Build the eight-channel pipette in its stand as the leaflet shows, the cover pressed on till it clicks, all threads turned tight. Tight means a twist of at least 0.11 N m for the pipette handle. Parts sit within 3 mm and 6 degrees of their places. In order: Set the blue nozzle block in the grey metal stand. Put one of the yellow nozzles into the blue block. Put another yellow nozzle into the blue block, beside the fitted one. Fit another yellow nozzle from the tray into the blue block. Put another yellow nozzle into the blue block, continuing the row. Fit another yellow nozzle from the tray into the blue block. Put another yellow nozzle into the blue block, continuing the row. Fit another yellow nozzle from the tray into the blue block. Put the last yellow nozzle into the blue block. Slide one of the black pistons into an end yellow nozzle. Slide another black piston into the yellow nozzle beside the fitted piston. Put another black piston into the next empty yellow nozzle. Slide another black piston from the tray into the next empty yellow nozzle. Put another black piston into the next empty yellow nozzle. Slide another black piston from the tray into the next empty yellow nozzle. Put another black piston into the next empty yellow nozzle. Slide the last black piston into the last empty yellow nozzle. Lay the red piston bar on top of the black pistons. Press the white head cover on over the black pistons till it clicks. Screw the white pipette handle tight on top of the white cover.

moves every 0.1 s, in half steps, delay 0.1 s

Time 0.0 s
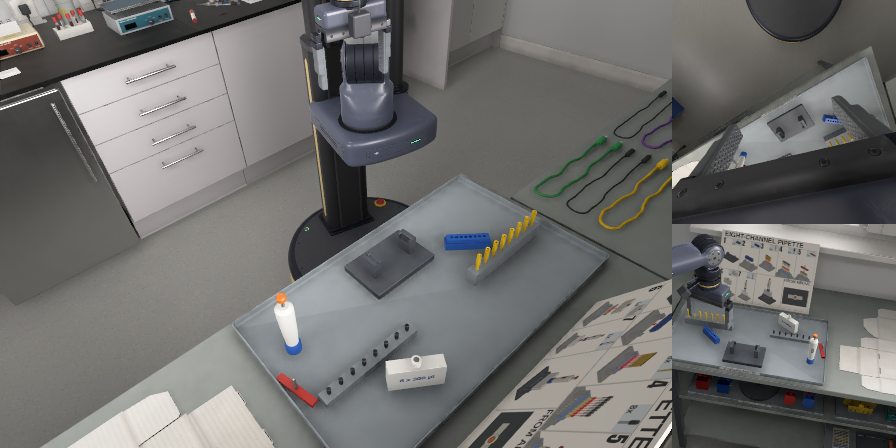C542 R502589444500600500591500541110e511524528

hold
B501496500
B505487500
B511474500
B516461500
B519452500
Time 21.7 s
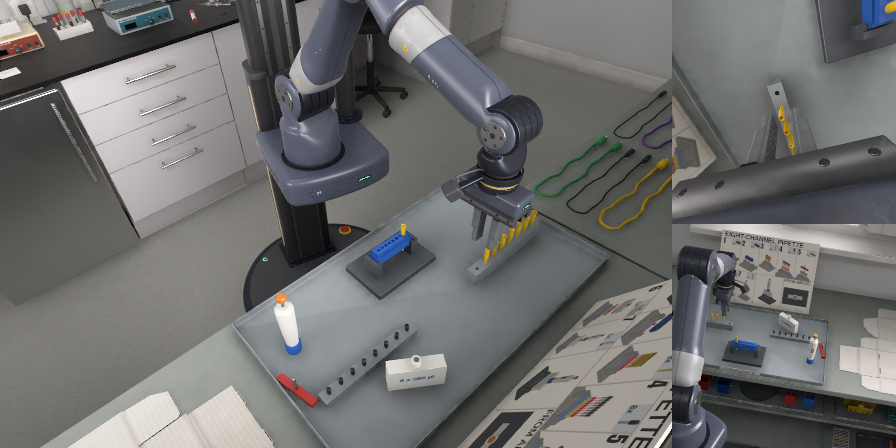C542 R557645390500600500437500578021e511545448

hold
hold
hold
R499516502
R499530502
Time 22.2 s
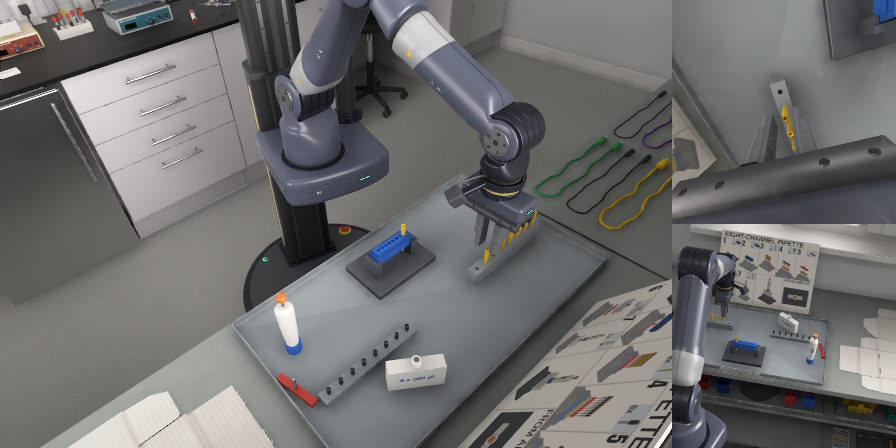C542 R558647389500600500437500578021e511546447

R497528501
R497516501
hold
R499500502
R499498502500500500487
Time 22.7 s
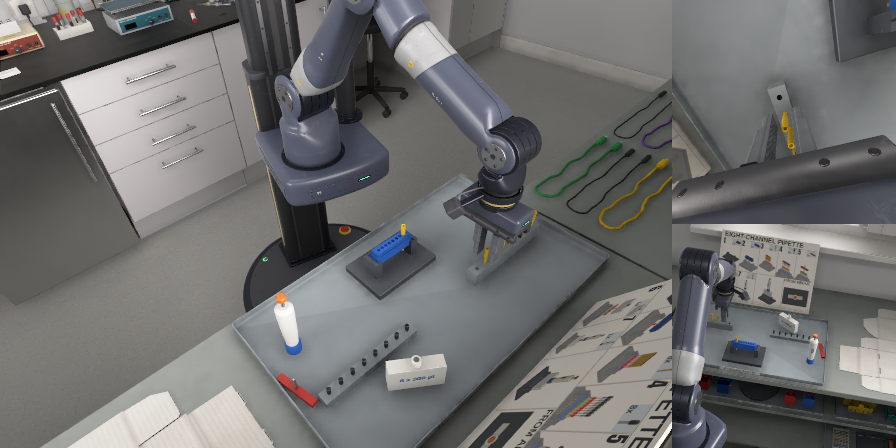C542 R558652389500600500437500578021e513548445

hold
hold
hold
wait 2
R497488501
R497472501
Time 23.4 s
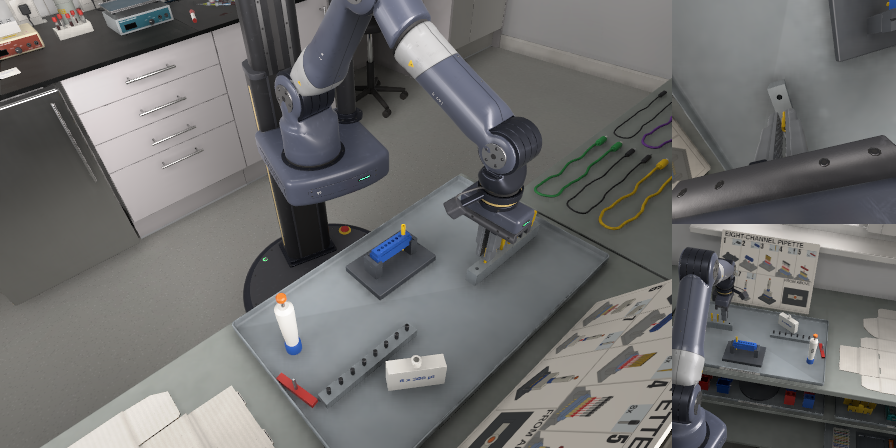C542 R558652389500600500437500578008e513548445

R497452501
R493440503
R471432507
R443432513
R421444518
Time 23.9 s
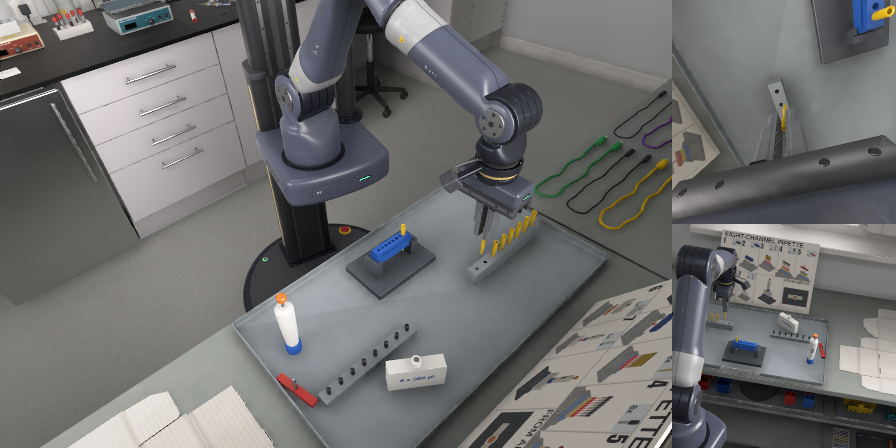C542 R551636391500600500437500578008e505540452

R410456520
R406468522
R406476522
R415484520
R423490519
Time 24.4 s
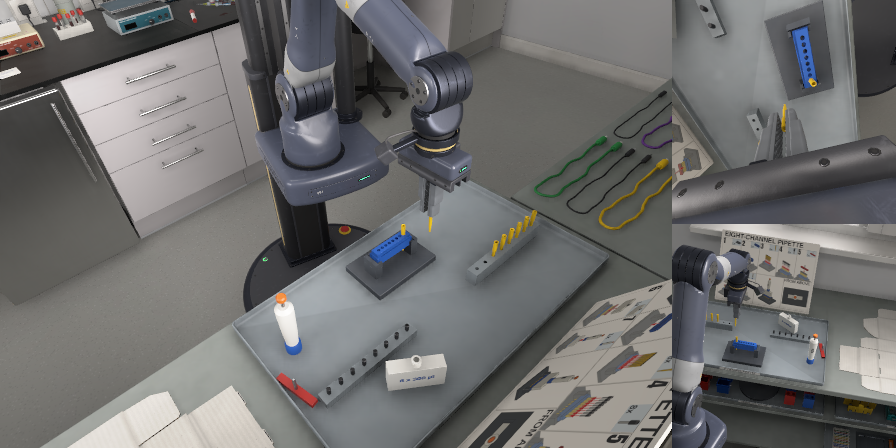C542 R529628396500600500437500578008e493532461

R440498515
R455504511
R474510507
R489510502
R496506499
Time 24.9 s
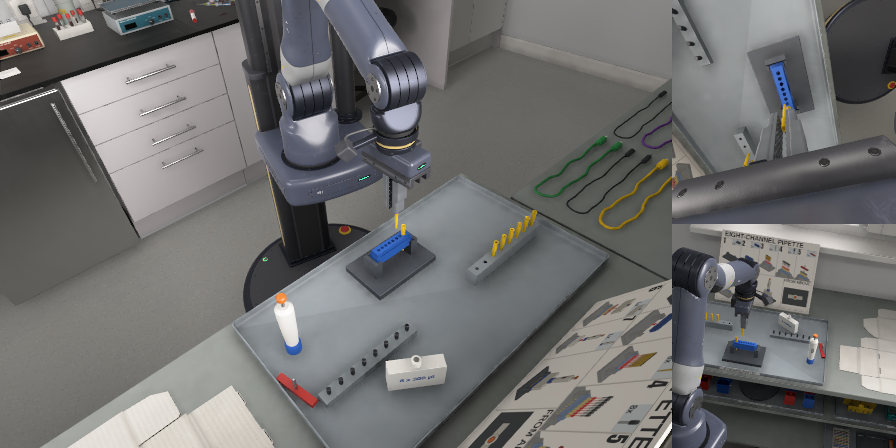C542 R517629399500600500437500578008e486529466

hold
R499500502
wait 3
R509508508
R516518515500502500500
R513524513
